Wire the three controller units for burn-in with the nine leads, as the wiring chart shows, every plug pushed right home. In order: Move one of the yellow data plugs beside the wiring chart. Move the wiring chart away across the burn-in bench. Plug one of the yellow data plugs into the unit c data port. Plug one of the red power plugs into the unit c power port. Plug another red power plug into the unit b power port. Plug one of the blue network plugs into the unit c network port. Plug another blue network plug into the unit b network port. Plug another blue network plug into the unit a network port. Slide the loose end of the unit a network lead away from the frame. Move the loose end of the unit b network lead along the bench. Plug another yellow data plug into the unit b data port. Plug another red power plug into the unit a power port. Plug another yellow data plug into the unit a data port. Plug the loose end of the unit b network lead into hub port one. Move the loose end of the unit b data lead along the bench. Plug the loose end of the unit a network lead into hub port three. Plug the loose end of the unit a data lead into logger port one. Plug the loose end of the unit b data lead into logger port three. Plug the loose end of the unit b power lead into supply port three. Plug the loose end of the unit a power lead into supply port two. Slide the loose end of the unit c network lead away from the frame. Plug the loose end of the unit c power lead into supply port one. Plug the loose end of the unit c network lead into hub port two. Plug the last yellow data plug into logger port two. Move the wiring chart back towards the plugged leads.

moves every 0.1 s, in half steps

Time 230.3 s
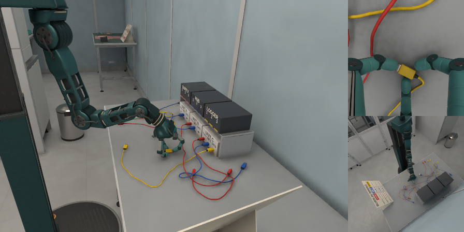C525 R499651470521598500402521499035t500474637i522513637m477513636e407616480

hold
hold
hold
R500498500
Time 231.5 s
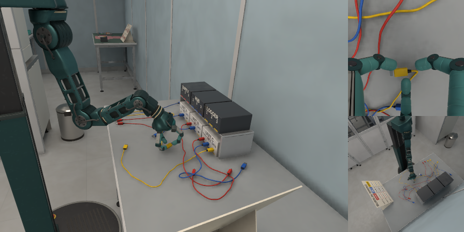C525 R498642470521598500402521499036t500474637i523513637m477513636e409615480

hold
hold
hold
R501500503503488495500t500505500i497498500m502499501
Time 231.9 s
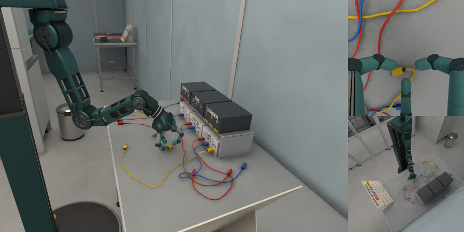C525 R498642470521598500402521498036t500474637i523513637m477513636e409615480

R503500506506474489500t500507500i496497500m507496501
R505500507507466486500m504498500
R505500507507466486500t500504500i495497500m505497500
R505500507507466486500t500503500i495497500m504498500
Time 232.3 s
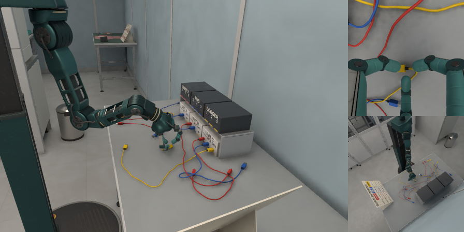C525 R499642472529595511408531477023t500481637i518510637m482510637e407616478

R504500509510466485500t500499499i499499499m502499499
R504500509510466485500t500502498i496498497m505497497
R505500507507466486500t500499499i499499499m501499499
R505500507507466486500t500502500i496498499m503498499
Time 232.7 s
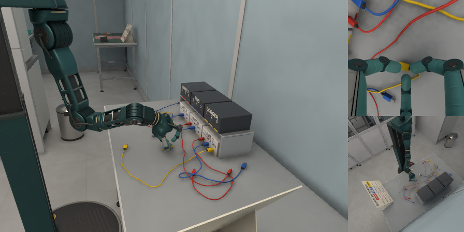C525 R500642474535591524420542457017t500482635i514508635m486508635e407615476

R505500507507468486500t500503499i496497498m504498498
R505500507507468486500t500501501i501500501m499500501
R505500507510466485500i502501502
R505500507510466485500
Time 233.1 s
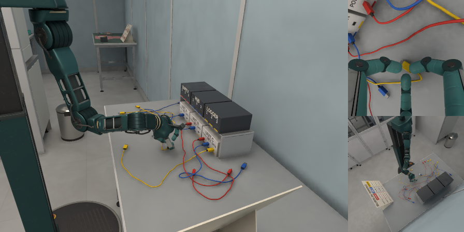C525 R501642476536585539437553443016t500483636i514508636m486508636e410614472

R505502507507468486500
R507506508506472489500
R505512507505478491500
R503518506
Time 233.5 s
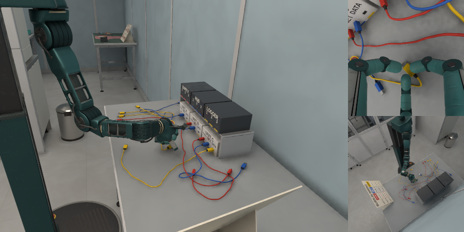C525 R503644478535580548453560435017t500483636i514508637m485508636e415612469

R503520504501496498500
R498516504
R496510503
R495508504
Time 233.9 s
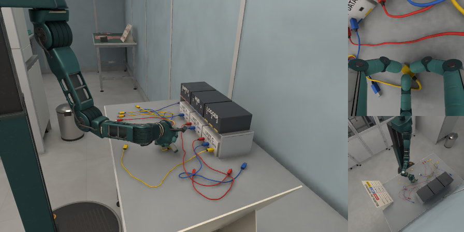C525 R503646478535580549453560435017t500483636i514508637m485508636e415612469

R495508504
R494508503
R495506502m500500501
hold
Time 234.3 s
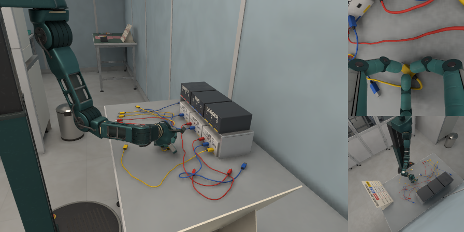C525 R501648479535580549453560435016t500483636i514508637m486508636e414612469

R499502502
hold
Rm498501502
hold
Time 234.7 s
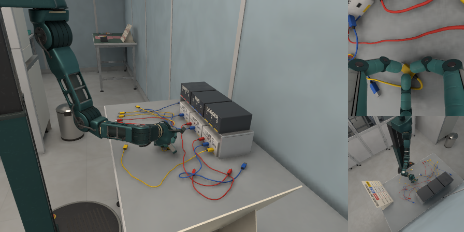C525 R501648479535580549453560435016t500483636i514508637m486508636e414613470

hold
Rm497502502
hold
Rt500498500i502501500m495503502
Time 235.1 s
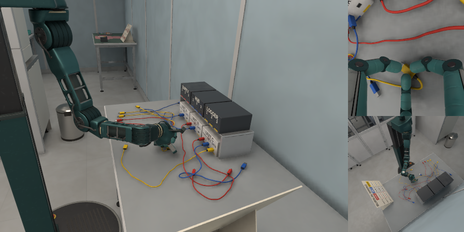C525 R501648479535580549453560435017t500483636i514508637m486508636e414612470

R500500500
hold
R499500502m496502502
R499502502m497502501
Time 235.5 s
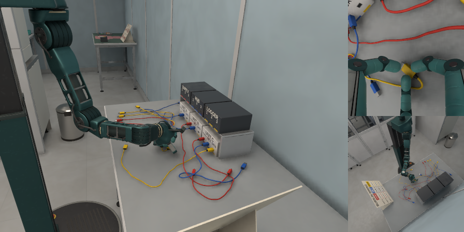C525 R501648479535580549453560435022t500481636i516509637m483510637e414613470

R496504503
R496506503
R496506503
R497506501
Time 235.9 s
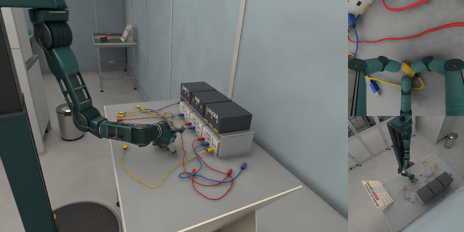C525 R501648480535580549453560435021t500481636i516509637m483510636e413613470

R497508501m498501502
hold
R500508500m498501503
R500508500
hold
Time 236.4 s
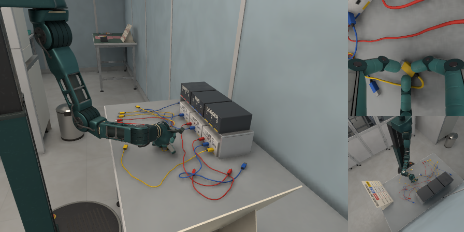C525 R500649480535580549453560435020t500481636i516509637m485509635e413613470

Rm497502504
R503508499m496502505
hold
Rm495503505
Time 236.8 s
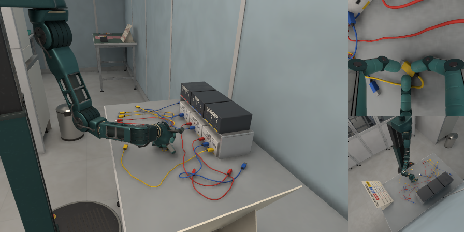C525 R500649480535580549453560435020t500481636i516509637m485509635e413613470

Rm495503505
Rm495503506
R503504499m494503506
R503502499t500503500i497499500m499501504
Rt500505500i496497500m503498501
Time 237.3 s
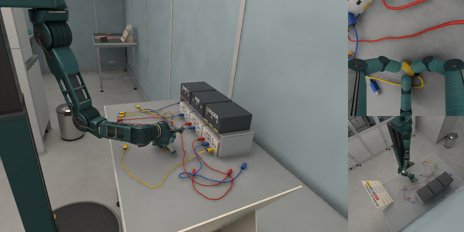C525 R500648480535580549453560435019t500482636i515509637m485509637e413613470

Rt500505500m504497500
R502504501t500504500i495497500m504497500
Rt500504500i496497500m504498500
Rt500504500i496498500m504498500
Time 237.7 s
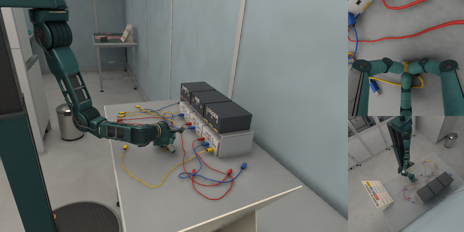C525 R500648480535580549453560435007t500488636i510506636m489506636e413613470

Rt500504500i496497500m504498501
Rt500504500i496498500m504498501
Rt500504500i496498500m504498501
Rt500505500i496498500m504498500
Rt500502498i497498498m502499498
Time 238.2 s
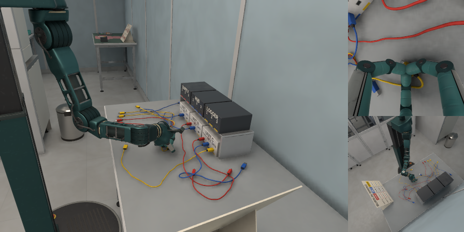C525 R500648480535580548453560435000t500492637i507504637m493504637e413613470

Rt500503498i496498497m504498498
Rt500503497i495497497m504498497
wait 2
R508500502
R516498504
R525498504
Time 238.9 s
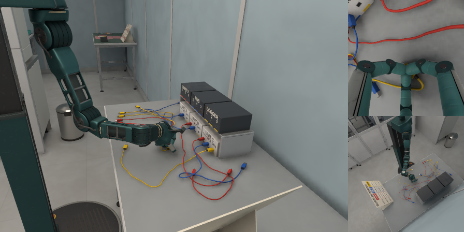C525 R502648480535580549453560435000t500492637i506504637m493504637e414612470

R530500502i496498497
R531502500m503498498
R524504501t500503498
R515504501
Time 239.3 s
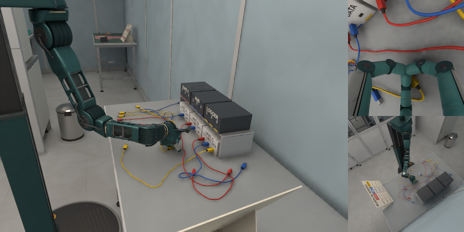C525 R507648480535580549453560435000t500492637i506504637m493504636e419610468

R506506501i497498497
hold
hold
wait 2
R500500500
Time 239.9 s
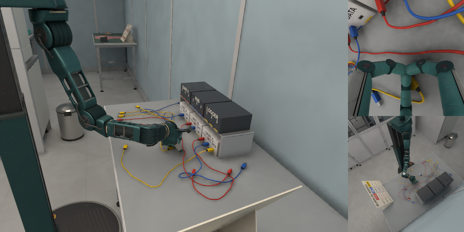C525 R508648480535580549453560435000t500492637i507504637m494504636e420610468

R500492500i497498498m502499498
R495482497t500500499i500500499m500500499
R488474492t500499499i501501499m498501499
R477472484t500492500i508505500m492504500
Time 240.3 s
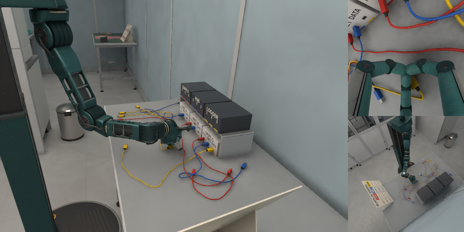C525 R507645480535580548453560435001t500491637i507504637m492504636e419610468

R467474476t500487501i512507500m488507500
R465482473t500488500i512507500m489507501
R470490475
R482496486t500497499i503502500
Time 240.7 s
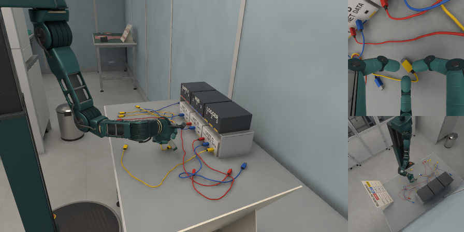C525 R501641474535580548453560435027t500479637i519511636m481511636e415612467

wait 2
Rm501500500
R500500500
hold
R502502501499500502500t500503500i498499500m503499500
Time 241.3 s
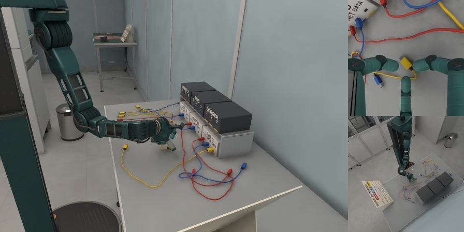C525 R500641474535580549453560435029t500477636i520512636m481511637e415612467

R510512512495504509500t500501500m502499499
R518524523494506515500t500503499i496498498m504497498
R516526522495504513500t500499500i499500500m501500500
R510522512497502505500t500501499i498499499m503499499
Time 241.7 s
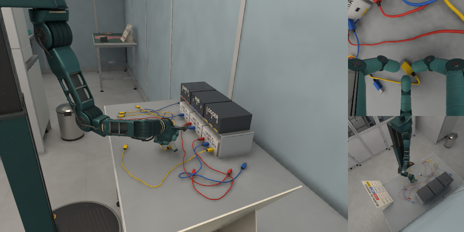C525 R502645477530584545447554434023t500480636i517510635m484509636e417611469

R503514504t500501501i499500501m500500501
R497510501t500501500i499499500m501499500
R496506503t500503499i496498498m504498498
R495506504t500501500i499500500m501500500
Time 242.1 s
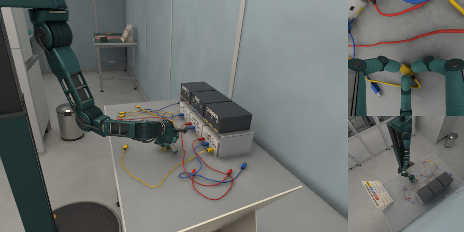C525 R502647478530584545447554434020t500481636i516509636m485509636e416612469

R495508504i500500501m499501501
R496508503
Rm497502502
hold
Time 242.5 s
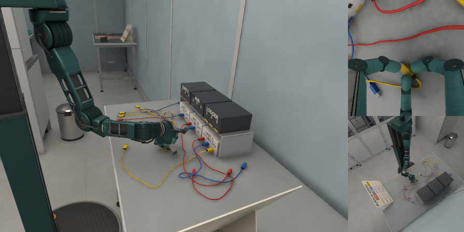C525 R502648478530584545447554434019t500481636i516509636m485509636e416612470

hold
R499502502
Rm498501502
hold
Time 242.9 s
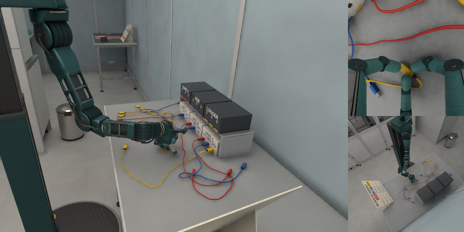C525 R501648478530584545447554434020t500481636i516509636m485509636e416612470

Rm497502502
hold
R499502502
R497502501
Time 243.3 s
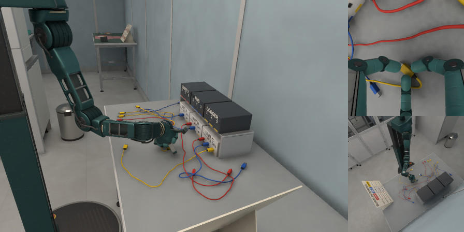C525 R501648478530584545447554434020t500481636i516509636m484509636e415612470

R496502503
R496504503m497502502
R496504503
R496506503
